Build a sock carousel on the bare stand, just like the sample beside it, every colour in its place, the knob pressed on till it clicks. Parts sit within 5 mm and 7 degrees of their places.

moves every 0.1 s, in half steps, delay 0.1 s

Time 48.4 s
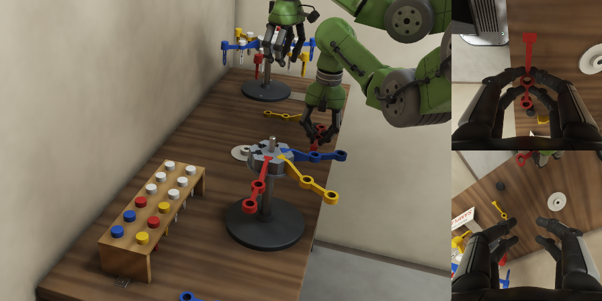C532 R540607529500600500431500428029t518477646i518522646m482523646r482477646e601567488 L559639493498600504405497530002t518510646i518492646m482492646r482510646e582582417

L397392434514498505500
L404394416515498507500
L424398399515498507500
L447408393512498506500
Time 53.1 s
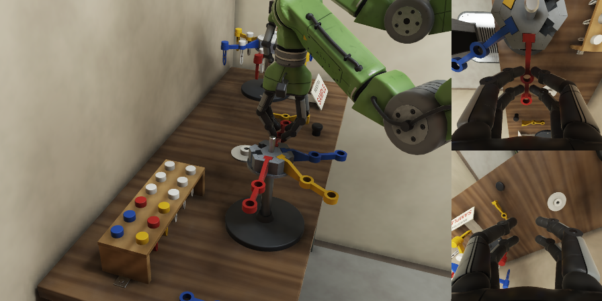C532 R540607529500600500431500428029t518477646i518522646m482523646r482477646e601567488 L533617456499600501405499531013t518516646i518487646m482487646r482514646e578578398

L423458462516534491500m500492500
L392486447522546486500t500502500
L376512442525554484500
L366544439526558481500m500499500
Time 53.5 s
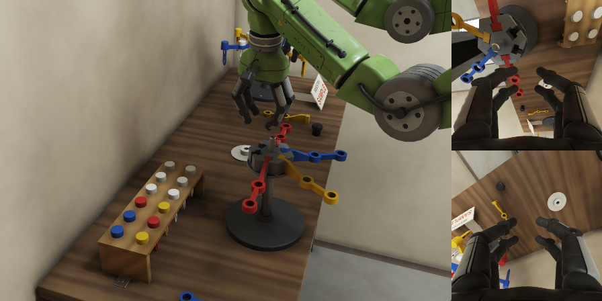C532 R540607529500600500431500428029t518477646i518522646m482523646r482477646e601567488 L516610449509599512416501554030t518523647i518477647m482477646r482523647e566573397

L370566441523556481500e383462499
L389576450517546483500
L411578459515538487500
L428580466510532490500
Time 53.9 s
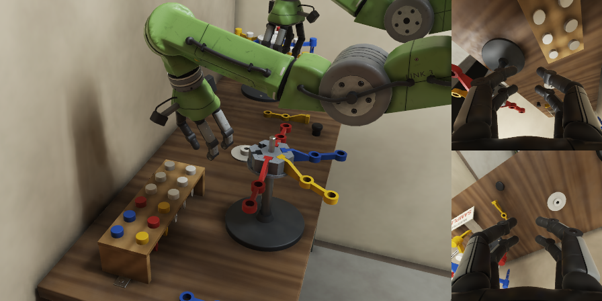C532 R539607529500600500431500428029t518477646i518522646m482523646r482477646e601567488 L491624438530593520441502581031t518523647i518477647m482477646r482523647e542564398

L448580476508522494500
L469570485503514498500
L488552494
L497526500
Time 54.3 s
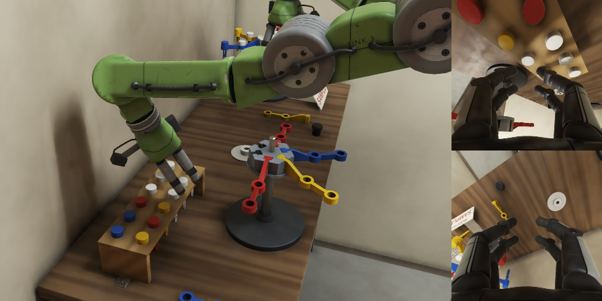C532 R539607529500600500431500428029t518477646i518522646m482523646r482477646e601567488 L482639433539590519455501589031t518523647i518477647m482477646r482523647e527555400

L503512500
hold
L503504498501500502500
hold
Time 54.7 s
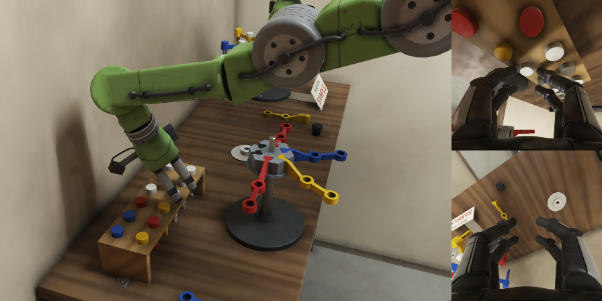C532 R540607529500600500431500428029t518477646i518522646m482523646r482477646e601567488 L482641433538591519454500589031t518523647i518476647m482477646r482523647e526555400

Li500501500
hold
hold
L506502498t500498500i500502500m500501500r500498500
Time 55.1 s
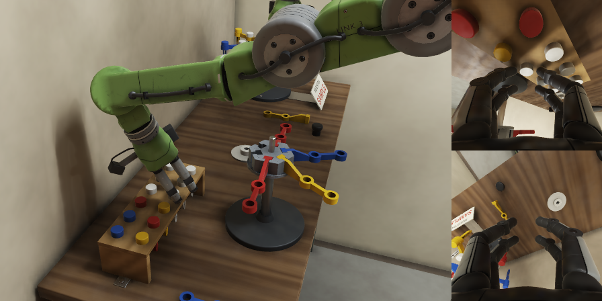C532 R540607529500600500431500428029t518477646i518522646m482523646r482477646e601567488 L481641433538591519454500589031t518523647i518476646m482477646r482523647e526555400

Lt500493500i500507500m500507500r500492500
Lt500488500i500512500m500511500r500488500
Lt500489500m500511500r500489500
L507502500t500495500i500507500m500505500r500494500
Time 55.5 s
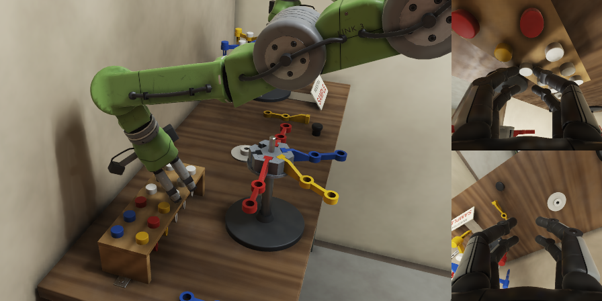C532 R540607529500600500431500428029t518477646i518522646m482523646r482477646e601567488 L481641433537591519454500589019t518515647i518481647m482485646r482514647e527556400

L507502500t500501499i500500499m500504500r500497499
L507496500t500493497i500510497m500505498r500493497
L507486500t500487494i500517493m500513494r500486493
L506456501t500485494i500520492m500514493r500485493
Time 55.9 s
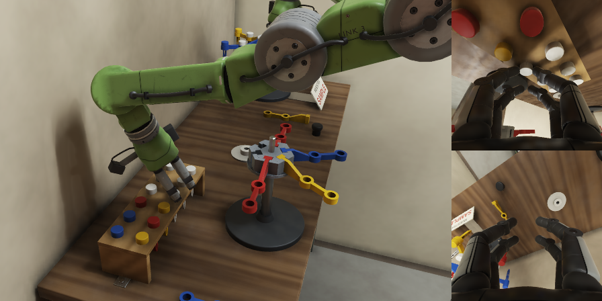C532 R539607529500600500431500428029t518477646i518522646m482523646r482477646e601567488 L481640433537591519454500589017t518515647i518481647m482492645r482506644e528557399

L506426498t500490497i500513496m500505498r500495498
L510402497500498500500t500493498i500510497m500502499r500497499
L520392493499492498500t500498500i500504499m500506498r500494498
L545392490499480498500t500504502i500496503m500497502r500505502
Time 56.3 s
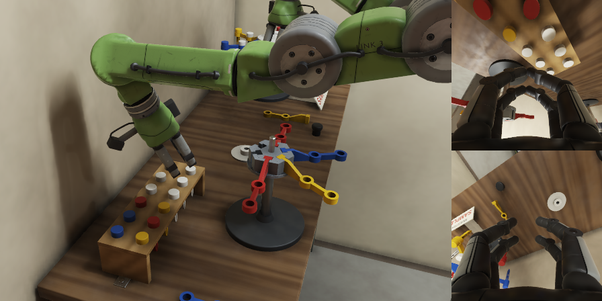C532 R540607529500600500431500428029t518477646i518522646m482523646r482477646e601567488 L483622433536591520452500588000t518506644i518493644m482492644r482505644e534557397

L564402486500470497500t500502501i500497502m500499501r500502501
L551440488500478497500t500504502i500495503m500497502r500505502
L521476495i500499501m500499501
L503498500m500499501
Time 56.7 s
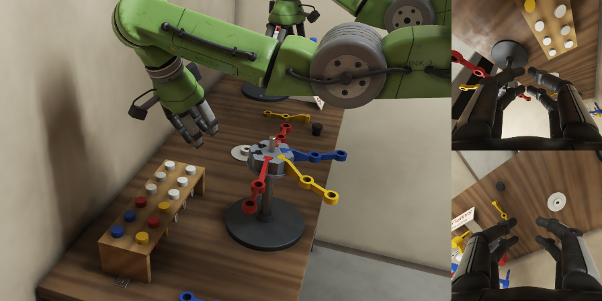C532 R540606529500600500431500428029t518477646i518522646m482523646r482477646e601567488 L492609431532591525440499580005t518510646i518489646m482490646r482509646e545559393

hold
L500500500500500500500t500505500i500496500m500495500r500506500
L503500498t500511500i500490500m500489500r500511500
Lt500512500i500488500m500487500r500513500
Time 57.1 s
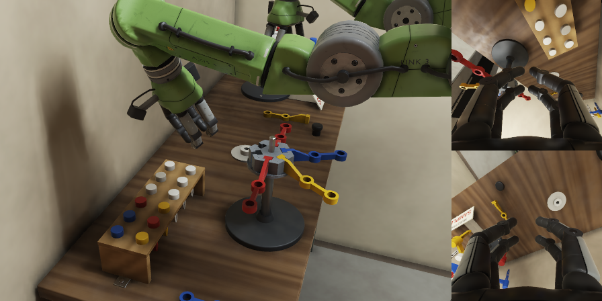C532 R539607529500600500431500428029t518477646i518522646m482523646r482477646e601567488 L491610431533591525440500580013t518515647i518486646m482486646r482514646e545559393

hold
L503496498
hold
L499498498500498500500
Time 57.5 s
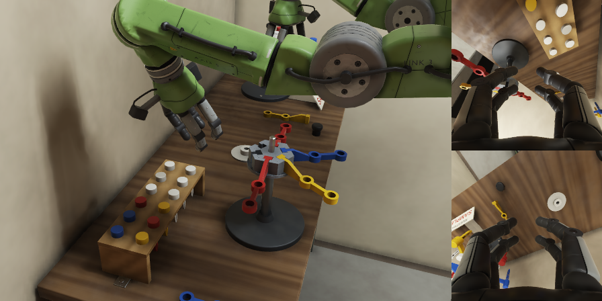C532 R540607529500600500431500428029t518477646i518522646m482523646r482477646e601567488 L492609431533591525440499580030t518523647i518477646m482476646r482523646e545559393

L499498498500494500500
L499498498500484500500
L498498497500466500500
L495498496500446500500
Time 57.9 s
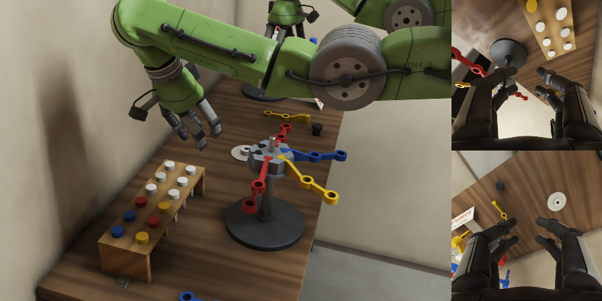C532 R540607529500600500431500428029t518477646i518522646m482523646r482477646e601567488 L490609431530591529431500572030t518523647i518477646m482476646r482524646e546561392

L494498495500430500500
L491500494500422500500
L489500495500420500500
L489500498500418500500
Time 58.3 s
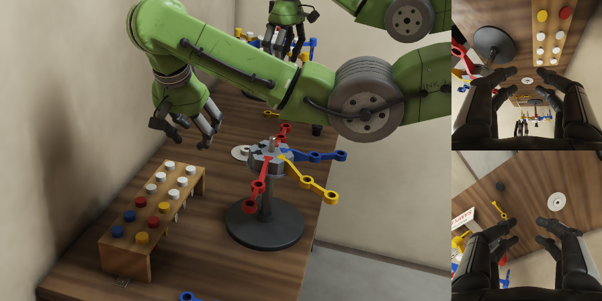C532 R540607529500600500431500428029t518477646i518522646m482523646r482477646e601567488 L488609431511591540404500528030t518523647i518477646m482476646r482524646e554572388

L490498500500418500500
L492498499502418499500
L492498499503418500500
L490500500500418500500
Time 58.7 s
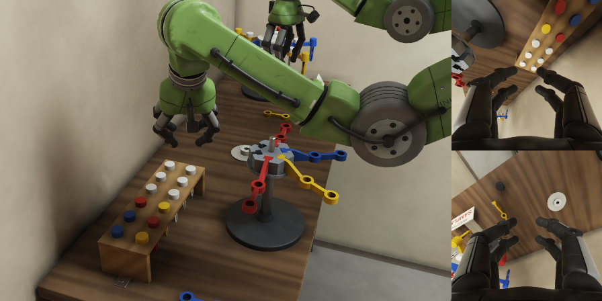C532 R540607529500600500431500428029t518477646i518522646m482523646r482477646e601567488 L485609431487591540405500470030t518523647i518477646m482476646r482524646e562579387

L490500500500418500500
L488500501500418500500
L488500501500418500500
L488504501500418500500
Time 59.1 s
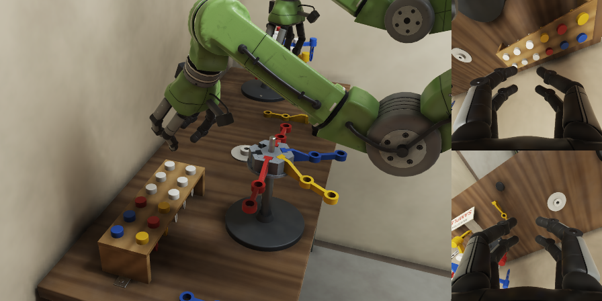C532 R540607529500600500431500428029t518477646i518522646m482523646r482477646e601567488 L482609431470591528431500428030t518523647i518477646m482476646r482524646e567582388

L488514501501418502500
L488530501501418502500
L487554502500418500500
L487578502500420500500
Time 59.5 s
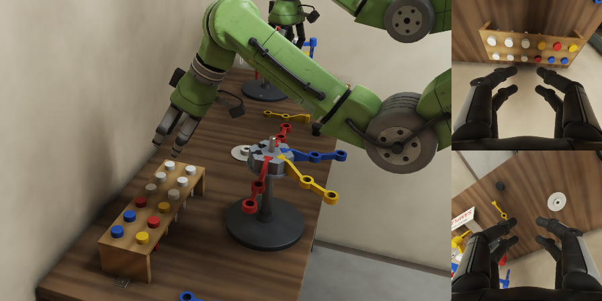C532 R540607529500600500431500428029t518477646i518522646m482523646r482477646e601567488 L478616430459591504489500401030t518523647i518477646m482476646r482524646e568584393

L487594502501422502500
L490598500501430502500
L492590499501446502500
L494574499501462502500
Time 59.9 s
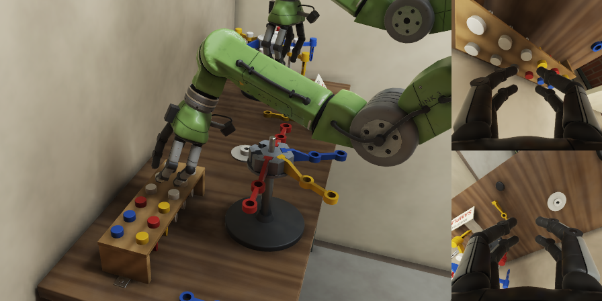C532 R540607529500600500431500428029t518477646i518522646m482523646r482477646e601567488 L475635430461591484537500407030t518523647i518477646m482476646r482524646e564584398

L499548498501480502500
L502526499500492500500
L503510498
hold
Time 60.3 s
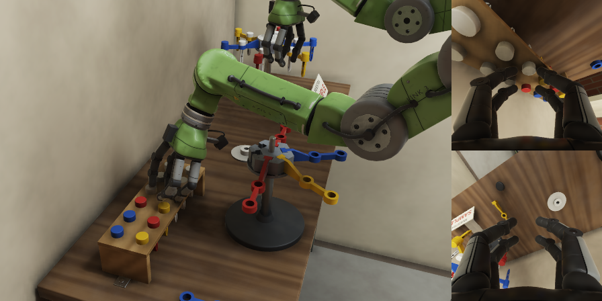C532 R540607529500600500431500428029t518477646i518522646m482523646r482477646e601567488 L475641430462590480546500411030t518524646i518477646m482476646r482524646e563583400

Li500499501
hold
Li500499501
hold
Li500498501
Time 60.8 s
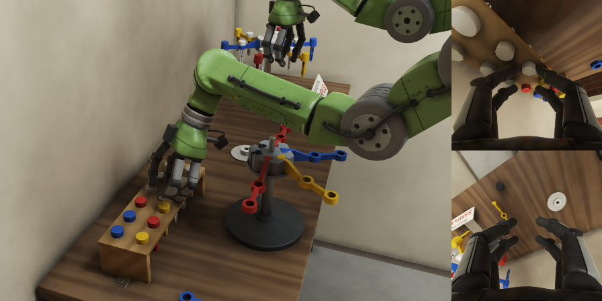C532 R540607529500600500431500428029t518477646i518522646m482523646r482477646e601567488 L475641430462590480546500411030t518524646i518477646m482476646r482524646e563584400

hold
L504508495
L505510494
L507510492i500497501
hold
Lt501501501i500498502
L505510494
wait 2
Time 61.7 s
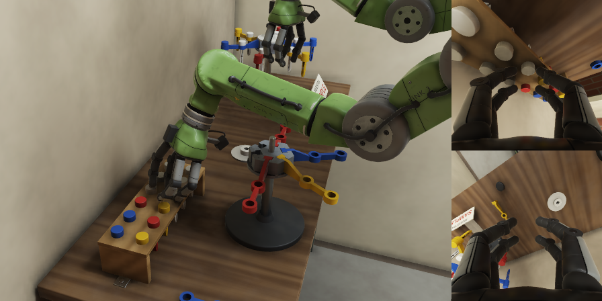C532 R540607529500600500431500428029t518477646i518522646m482523646r482477646e601567488 L475641430462590481546500411030t519523647i518476647m482476646r482524646e563584399

L504510495t500498500i500501501m500501500r500499500
L504506495t500493500i500507500m500507500r500493500
Lt500488500i500513500m500512500r500489500
Lt500492500m500512500r500489500
Lt500498499i500504498m500502499r500498499
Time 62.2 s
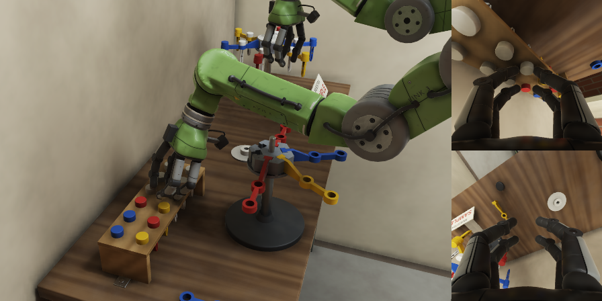C532 R540607529500600500431500428029t518477646i518522646m482523646r482477646e601567488 L475641430462591481546500411019t519516648i518482648m482485647r482515646e563584399

Lt500493496i500509495m500505496r500495497
Lt500488494i500516492m500511494r500489494
Lt500486494i500519492m500514493r500486493
Lt500486494i500520492m500511495r500488495
